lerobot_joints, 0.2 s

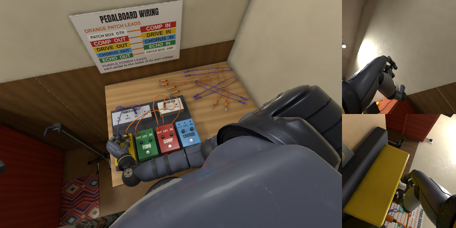R joints 11 7 -72 84 -64 -69 17, 449 0 73, 72 -60 -34, 65 76 1, 0, tips 12 38 105, 18 56 109, 6 45 62, -10 43 55, -22 42 50. L joints -5 41 1 139 -10 -40 49, 522 286 437, 86 0 -51, -51 0 -86, 33, tips 16 -14 110, 15 -80 110, 6 -43 74, -10 -40 66, -21 -39 60. Torso joints 866. Base. Head -35 60. Camera 104 -38 740, 40 -28 -87, -58 -82 0
{"right_j1.pos": 10.6, "right_j2.pos": 7.3, "right_j3.pos": -72.1, "right_j4.pos": 83.8, "right_j5.pos": -64.3, "right_j6.pos": -69.3, "right_j7.pos": 17.4, "right_grip.pos": 0, "right_thumb_x.pos": 11.7, "right_thumb_y.pos": 37.9, "right_thumb_z.pos": 105.2, "right_index_x.pos": 18.4, "right_index_y.pos": 56.0, "right_index_z.pos": 108.6, "right_middle_x.pos": 6.2, "right_middle_y.pos": 45.1, "right_middle_z.pos": 62.5, "right_ring_x.pos": -10.4, "right_ring_y.pos": 43.4, "right_ring_z.pos": 55.3, "right_little_x.pos": -22.1, "right_little_y.pos": 42.3, "right_little_z.pos": 50.2, "left_j1.pos": -5.1, "left_j2.pos": 41.4, "left_j3.pos": 0.9, "left_j4.pos": 138.8, "left_j5.pos": -10.4, "left_j6.pos": -40.4, "left_j7.pos": 49.1, "left_grip.pos": 35, "left_thumb_x.pos": 15.7, "left_thumb_y.pos": -13.8, "left_thumb_z.pos": 109.6, "left_index_x.pos": 15.3, "left_index_y.pos": -80.5, "left_index_z.pos": 110.0, "left_middle_x.pos": 6.4, "left_middle_y.pos": -43.3, "left_middle_z.pos": 73.8, "left_ring_x.pos": -9.8, "left_ring_y.pos": -39.9, "left_ring_z.pos": 65.7, "left_little_x.pos": -21.5, "left_little_y.pos": -38.8, "left_little_z.pos": 59.6, "t1.pos": 866.1, "forward.pos": 0.0, "left.pos": 0.0, "turn_left.pos": 0.0, "pan.pos": -35.2, "tilt.pos": 60.5}

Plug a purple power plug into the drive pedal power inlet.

{"right_j1.pos": 10.1, "right_j2.pos": 7.6, "right_j3.pos": -72.6, "right_j4.pos": 83.1, "right_j5.pos": -64.4, "right_j6.pos": -68.9, "right_j7.pos": 18.3, "right_grip.pos": 0, "right_thumb_x.pos": 20.3, "right_thumb_y.pos": 56.6, "right_thumb_z.pos": 93.0, "right_index_x.pos": 23.5, "right_index_y.pos": 36.4, "right_index_z.pos": 93.5, "right_middle_x.pos": 6.2, "right_middle_y.pos": 45.1, "right_middle_z.pos": 62.6, "right_ring_x.pos": -10.5, "right_ring_y.pos": 43.5, "right_ring_z.pos": 55.1, "right_little_x.pos": -22.4, "right_little_y.pos": 42.3, "right_little_z.pos": 50.0, "left_j1.pos": -4.8, "left_j2.pos": 41.5, "left_j3.pos": 0.8, "left_j4.pos": 138.7, "left_j5.pos": -10.3, "left_j6.pos": -40.6, "left_j7.pos": 49.0, "left_grip.pos": 34, "left_thumb_x.pos": 15.7, "left_thumb_y.pos": -13.8, "left_thumb_z.pos": 109.7, "left_index_x.pos": 15.2, "left_index_y.pos": -80.6, "left_index_z.pos": 110.0, "left_middle_x.pos": 6.4, "left_middle_y.pos": -43.3, "left_middle_z.pos": 74.0, "left_ring_x.pos": -9.8, "left_ring_y.pos": -40.0, "left_ring_z.pos": 65.0, "left_little_x.pos": -21.4, "left_little_y.pos": -38.7, "left_little_z.pos": 59.8, "t1.pos": 865.4, "forward.pos": 0.0, "left.pos": 0.0, "turn_left.pos": 0.0, "pan.pos": -35.2, "tilt.pos": 60.5}
